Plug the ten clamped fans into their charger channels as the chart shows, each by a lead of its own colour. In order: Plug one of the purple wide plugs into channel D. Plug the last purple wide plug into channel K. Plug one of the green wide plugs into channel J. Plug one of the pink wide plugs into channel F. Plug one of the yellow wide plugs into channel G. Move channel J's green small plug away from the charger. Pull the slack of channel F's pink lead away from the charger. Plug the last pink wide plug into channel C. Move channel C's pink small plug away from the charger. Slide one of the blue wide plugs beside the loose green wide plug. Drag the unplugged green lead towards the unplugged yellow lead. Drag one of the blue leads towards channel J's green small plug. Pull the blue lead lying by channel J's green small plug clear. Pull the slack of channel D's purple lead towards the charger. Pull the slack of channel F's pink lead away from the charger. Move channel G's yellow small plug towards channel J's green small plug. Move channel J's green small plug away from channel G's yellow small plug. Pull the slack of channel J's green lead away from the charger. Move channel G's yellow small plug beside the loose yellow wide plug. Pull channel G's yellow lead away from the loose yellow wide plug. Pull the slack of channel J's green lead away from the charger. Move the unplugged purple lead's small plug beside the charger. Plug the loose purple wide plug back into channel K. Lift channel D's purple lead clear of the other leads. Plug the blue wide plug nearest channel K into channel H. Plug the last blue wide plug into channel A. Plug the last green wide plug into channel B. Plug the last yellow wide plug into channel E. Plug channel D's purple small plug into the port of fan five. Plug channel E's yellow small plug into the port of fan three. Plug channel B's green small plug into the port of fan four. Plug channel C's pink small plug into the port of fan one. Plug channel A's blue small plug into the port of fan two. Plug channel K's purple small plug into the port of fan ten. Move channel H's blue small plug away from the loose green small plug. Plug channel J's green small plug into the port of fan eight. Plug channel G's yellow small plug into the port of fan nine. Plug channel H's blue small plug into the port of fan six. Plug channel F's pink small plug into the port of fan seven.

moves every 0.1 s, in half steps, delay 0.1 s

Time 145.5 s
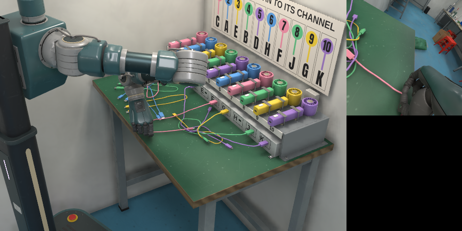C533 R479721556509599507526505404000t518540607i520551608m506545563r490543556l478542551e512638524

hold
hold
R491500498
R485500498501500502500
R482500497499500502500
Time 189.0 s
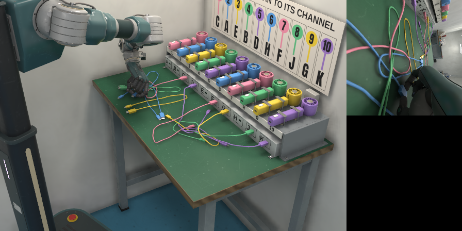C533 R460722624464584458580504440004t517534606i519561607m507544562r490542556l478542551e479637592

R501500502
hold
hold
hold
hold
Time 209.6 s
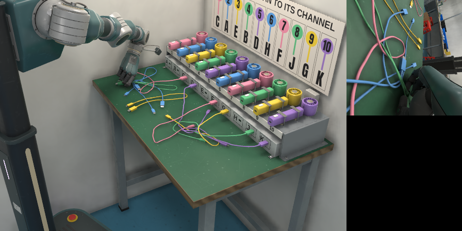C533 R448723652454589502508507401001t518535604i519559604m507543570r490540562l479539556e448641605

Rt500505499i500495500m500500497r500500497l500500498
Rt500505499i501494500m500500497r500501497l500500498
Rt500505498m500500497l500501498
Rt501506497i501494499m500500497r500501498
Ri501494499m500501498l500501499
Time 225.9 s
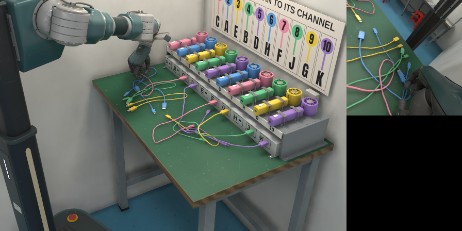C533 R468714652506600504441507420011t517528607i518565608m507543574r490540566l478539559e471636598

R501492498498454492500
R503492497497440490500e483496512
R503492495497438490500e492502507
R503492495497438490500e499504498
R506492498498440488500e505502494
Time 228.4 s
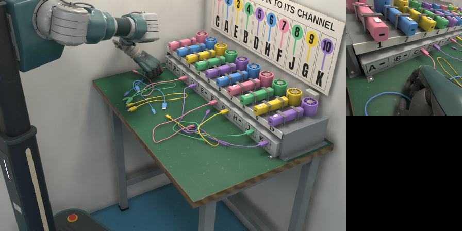C533 R479720670510593536590507458011t517528607i518565608m507543574r490540566l478539559e475635595

R500518500
R498514501e492520494
hold
R498506499
Ri499501501
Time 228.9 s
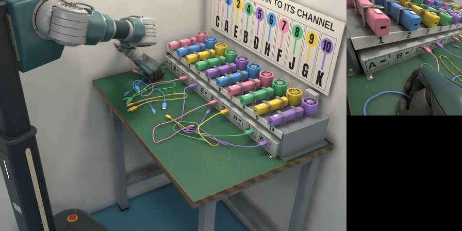C533 R480723671510593536590506458011t517528607i518564607m507543574r490540566l478539559e473639595

hold
Ri499502502
Rt500503500i500499502
Rt500505500i500497502
hold
Rt500504500i500496501
Ri500496501
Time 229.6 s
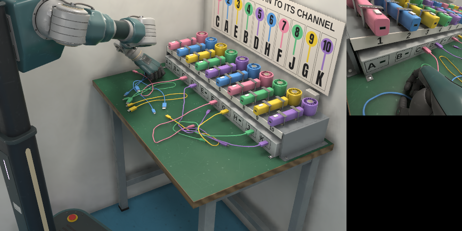C533 R480723670511593536590506457006t517532607i518563607m507543574r490540566l478539559e473639595

Ri500496501
Rt500502500i500496501
Rt500502500i500496501
Rt500503500i500496501
Ri500496501
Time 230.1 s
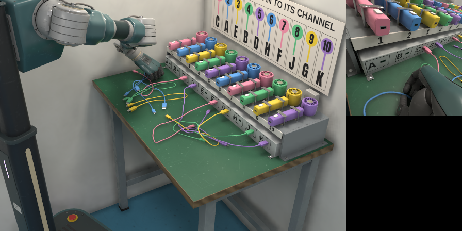C533 R480724671511593536590506458000t517536607i519556607m507543574r490540566l478539559e473639595

Rt500503500i500496501
Ri501496500
Rt500504500i501496500
Ri501496499
Rt500503498
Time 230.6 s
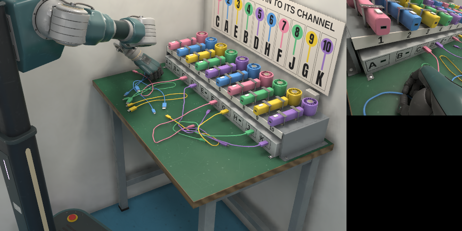C533 R480723671510592537590507458000t518538607i520552608m507543574r490540566l478539559e473639595

Rt501511493i502490493m500500498r500500498l501500498
Rt502518488i503483488m500500497r500500497
Rt503520486i504482486m500500497l501500497
Rt503520487i504484488m500500497r500500497
Ri504484488m500500497r500500497l500500498
Rm500500497r500500497l500500498
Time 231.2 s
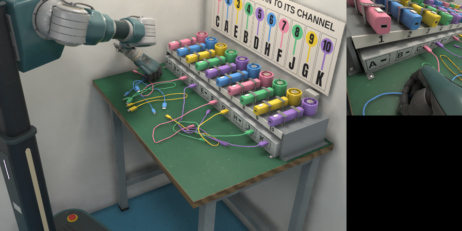C533 R479724671510593536590507458000t518540605i520549606m507543570r490540563l479539556e473639595

Rm500500497r500500497l500500498
Rm500500497l500501498
R499496496m500500497r500501497l500501498
R499490496m500500497l500501498
R498480494t503519487m500501498l500501498
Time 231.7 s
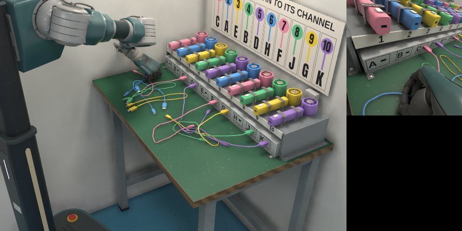C533 R479724671510593536590507458000t518540605i520549606m507543565r490540558l479540553e473639595

R494474494498502501500t502516491i503486491m500501498r499501499
R493470490497504503500t501512494i502490494r499501498l500501498
R488466489495506504500t501509495i502492495m500501498l500501499
R484458482494508502500m500501499r500502499
R478454475492508502500t501510495
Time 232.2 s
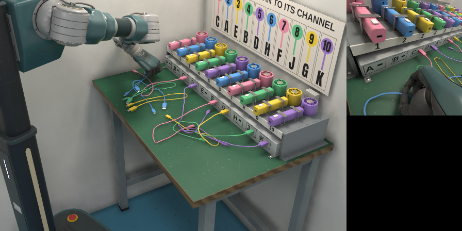C533 R478717669510593534589507455000t518540606i519550607m507545562r490542555l478542550e476636594

R477452472493510504500t501511494i502491494
R477452472495510504500t502513493i503489493m500500501
R477452472495508504500t502515491i503487491
R479452471494508502500t502517489i503485489
R479454471494508502500t503518487i504484487
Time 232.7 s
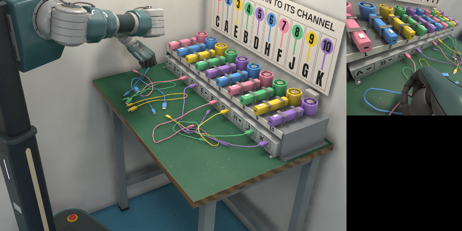C533 R473705662509595529585507448000t518540606i519550607m507545562r490543555l478542550e481629593

R479454471494506502500t503520486i504482486
R481454470497506503500
R483456472497506503500
R481456472e511474497
R482460474496504501500t503518488i504484488e507464502
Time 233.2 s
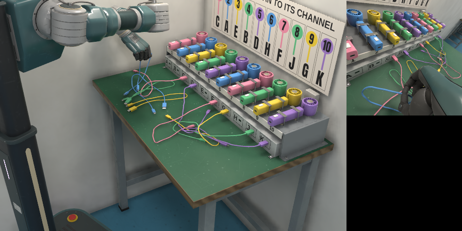C533 R469695655509596526582507444000t517541606i520550607m507545563r490543555l478542550e485624591

R488474483t502514491i503487491m500500499e503472503
R494490494t502512493i502489493
Rt502510494i502491494
hold
Rm500500501
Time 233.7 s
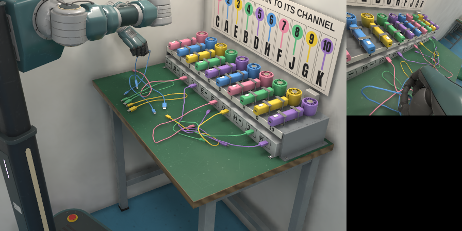C533 R467688651509597524581507441000t517540606i520550607m507545562r490543555l478542550e486619591

hold
hold
R496500499
hold
hold
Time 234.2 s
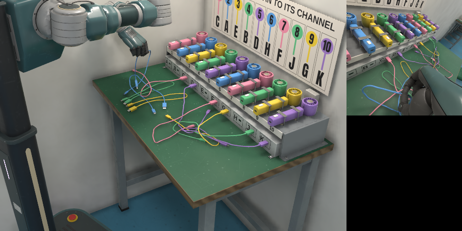C533 R466688651509597524581507442000t517540606i519550607m507545563r490543555l478542550e486619591

hold
hold
hold
hold
hold
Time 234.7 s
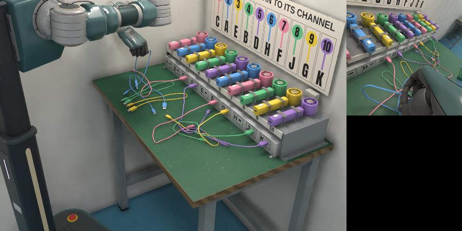C533 R466689651509597524581507442000t517540606i519550607m507545563r490543555l478542550e486619591

hold
hold
hold
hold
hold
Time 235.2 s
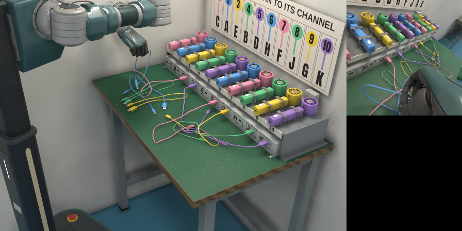C533 R466689651509597524581507442000t517540606i519550607m507545563r490543555l478542550e486619591

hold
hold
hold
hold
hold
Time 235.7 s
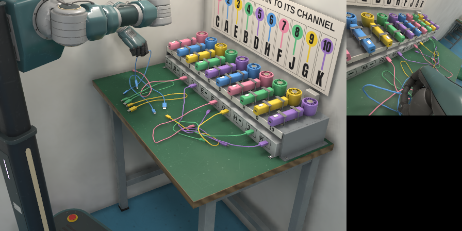C533 R466689651509597524581507442000t517540606i519550607m507545563r490543555l478542550e486619591

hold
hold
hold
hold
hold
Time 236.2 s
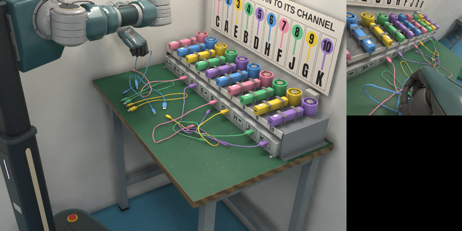C533 R466689651509597524581507442000t517540606i519550607m507545563r490543555l478542550e486619591

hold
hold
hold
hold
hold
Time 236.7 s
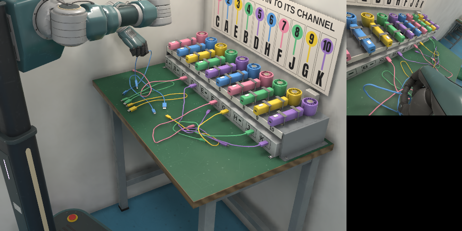C533 R466689651509597524581507442000t517540606i519550607m507545563r490543555l478542550e486619591

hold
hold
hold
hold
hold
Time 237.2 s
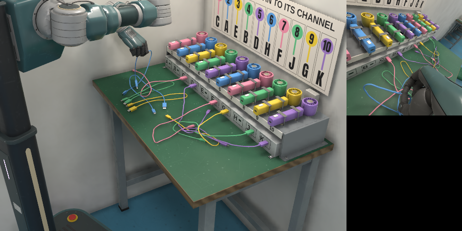C533 R466689651509597524581507442000t517540606i519550607m507545563r490543555l478542550e486619591

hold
R498486501
R501474502e498472507
R501466504e497456509
R501466504
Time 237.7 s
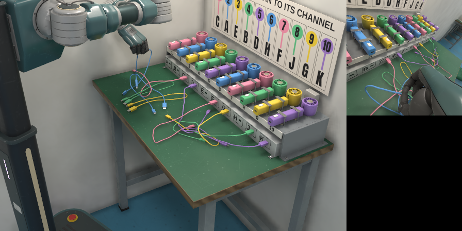C533 R467685651509597524581507441000t517540606i519550607m507545563r490543555l478542550e486617591

R501464504
R504462505e499466504
R503462510e494456506
R503462511499500498500e492458507
R505460511e495472504
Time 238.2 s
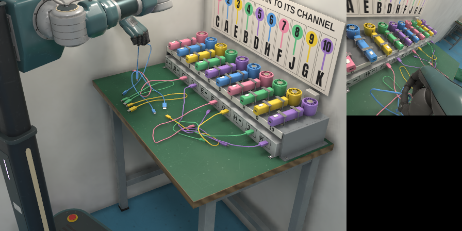C533 R468676653509597524581507442000t517540606i519550607m507545563r490543555l478542550e486606592

R505462511
R504476507
hold
R498498501
hold
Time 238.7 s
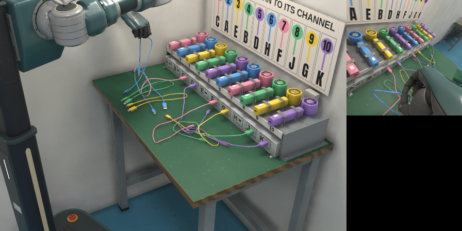C533 R469670655509597523581506441000t517540606i519550607m507545563r490543555l478542550e485602592

hold
hold
hold
hold
hold
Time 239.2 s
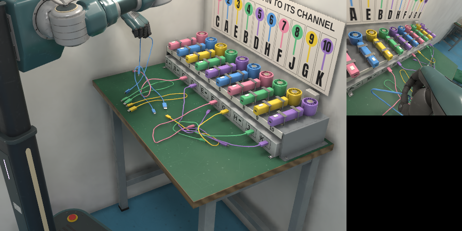C533 R469670655509597523581506441000t517540606i519550607m507545563r490543555l478542550e485602592

R497498497500478500500
R496496493500454500500
R499496490500442500500
R499496490500442500500
R498496492500444500500
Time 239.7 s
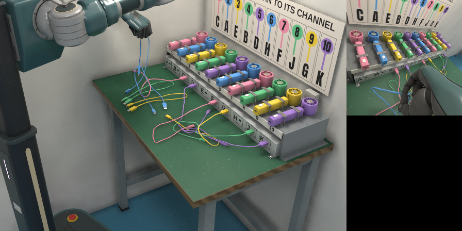C533 R469670654503597525593506464000t517540606i519550607m507545563r490543555l478542550e489599588

R496496493500444500500t501510494
R498494494500442500500
R498490494500442500500
R498490494500444500500t501511494i502490494
R499488496502444499500t501510494i502491494
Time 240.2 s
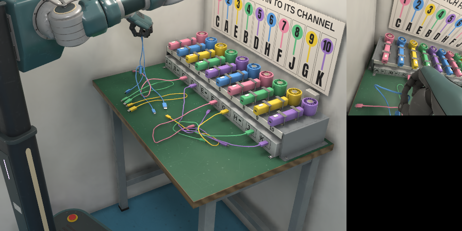C533 R469668652489597522598507519000t517540606i519550607m507545563r490543555l478542550e498595577

R499488498502442499500
R499490498500446500500
R498492499500466500500
hold
hold
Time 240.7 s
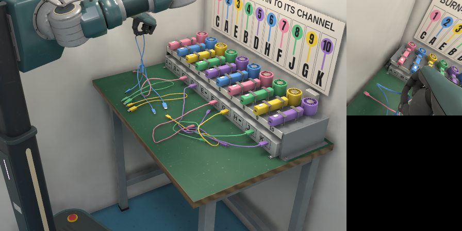C533 R469666651481597517582506556000t517540606i519550607m507545563r490543555l478542550e504593566

hold
hold
R499500498
hold
hold
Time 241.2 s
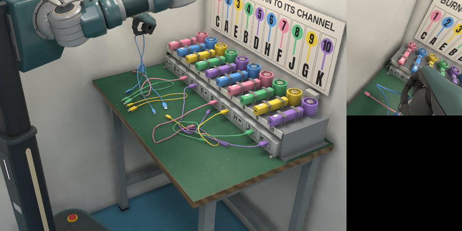C533 R469666652481597517583506556000t517540606i519550607m507545563r490543555l478542550e504593565

hold
hold
hold
hold
hold
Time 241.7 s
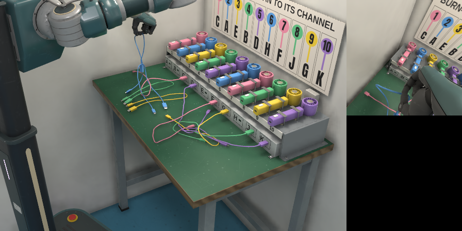C533 R469666652481597517583506556000t517540606i519550607m507545563r490543555l478542550e504593565

hold
hold
hold
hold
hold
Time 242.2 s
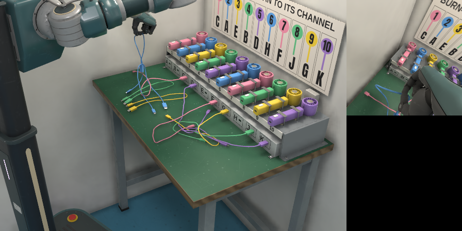C533 R469666652481597517583506556000t517540606i519550607m507545563r490543555l478542550e504593565

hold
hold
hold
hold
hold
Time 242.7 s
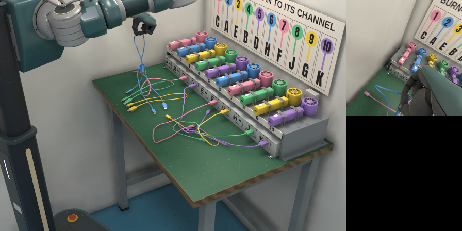C533 R469666652481597517583506556000t517540606i519550607m507545563r490543555l478542550e504593565

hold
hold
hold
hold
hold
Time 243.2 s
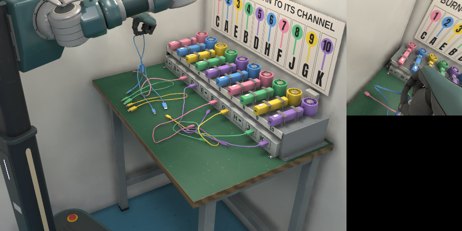C533 R469666652481597517583506556000t517540606i519550607m507545563r490543555l478542550e504593565

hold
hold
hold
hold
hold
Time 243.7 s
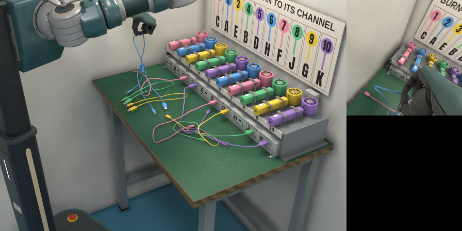C533 R469666652481597517583506556000t517540606i519550607m507545563r490543555l478542550e504593565

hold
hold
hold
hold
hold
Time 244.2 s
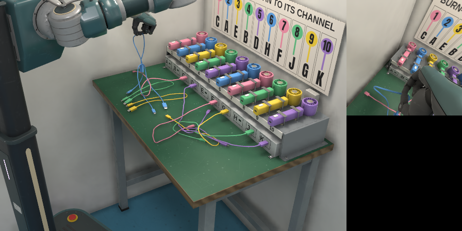C533 R469666652481597517583506556000t517540606i519550607m507545563r490543555l478542550e504593565

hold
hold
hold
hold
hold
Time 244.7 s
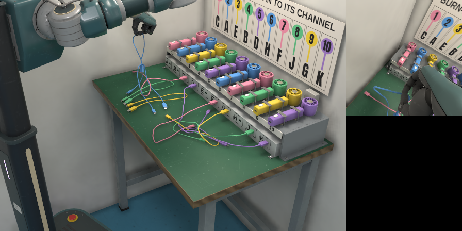C533 R469666652481597517583506556000t517540606i519550607m507545563r490543555l478542550e504593565

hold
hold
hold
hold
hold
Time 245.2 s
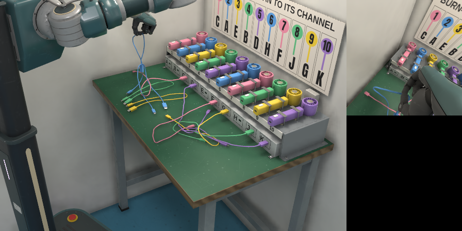C533 R469666652481597517583506556000t517540606i519550607m507545563r490543555l478542550e504593565

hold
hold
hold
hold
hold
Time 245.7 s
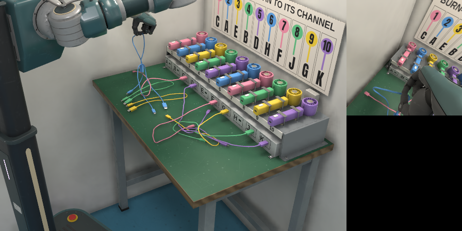C533 R469666652481597517583506556000t517540606i519550607m507545563r490543555l478542550e504593565

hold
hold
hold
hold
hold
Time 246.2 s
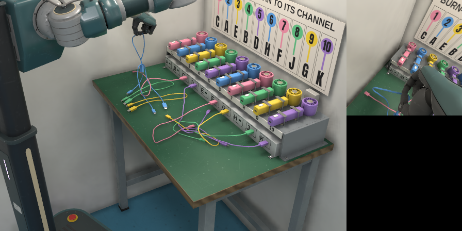C533 R469666652481597517583506556000t517540606i519550607m507545563r490543555l478542550e504593565

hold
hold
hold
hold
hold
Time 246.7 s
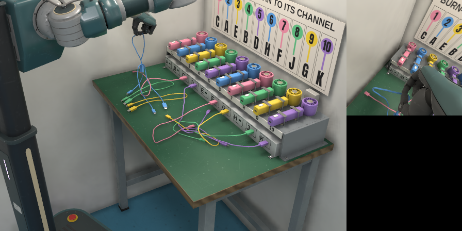C533 R469666652481597517583506556000t517540606i519550607m507545563r490543555l478542550e504593565

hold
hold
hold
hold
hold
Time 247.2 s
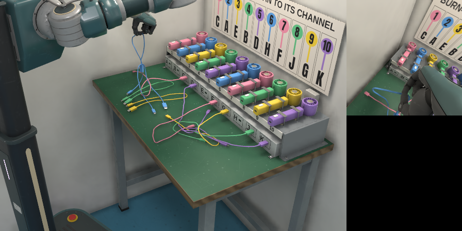C533 R469666652481597517583506556000t517540606i519550607m507545563r490543555l478542550e504593565

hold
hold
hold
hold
R496498501
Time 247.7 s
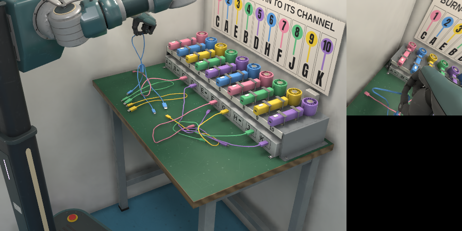C533 R469666652481597517583506556000t517540606i519550607m507545563r490543555l478542550e504593565

R493498512
R489498524
R486498531
R486496531
R488492529
